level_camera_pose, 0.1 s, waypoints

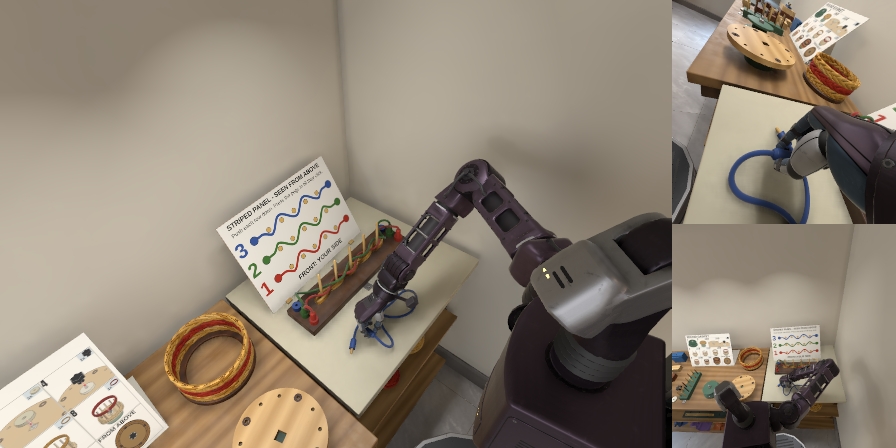R 22 861 499, 6 98 -21, -96 0 -29, 3, tips 6 27 104, 14 48 105, 6 37 53, -8 35 47, -18 35 43. Base. Camera 908, -5 68 73, 100 8 0
R506715375506598479404500471003t500500500i500500500m500500500r500500500l500500500 B500500500

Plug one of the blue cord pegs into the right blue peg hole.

R506716375508598481407500462000t507516495i502484493r499501499
